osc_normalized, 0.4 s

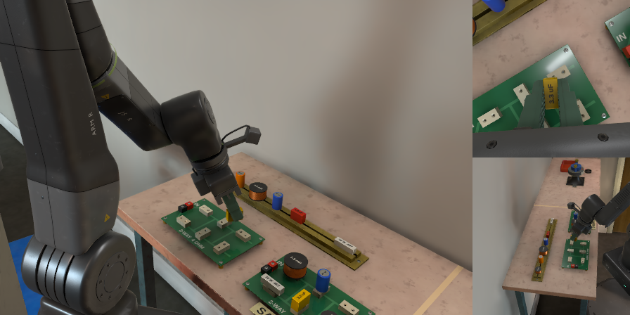R 313 -176 72, 19 -33 -92, -87 -49 0, 13. Camera -365 -304 563, 86 16 -47, 21 -98 4

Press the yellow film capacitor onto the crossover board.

[-0.066, 0.238, -0.011, 0.004, 0.006, 0.444, 1.00]
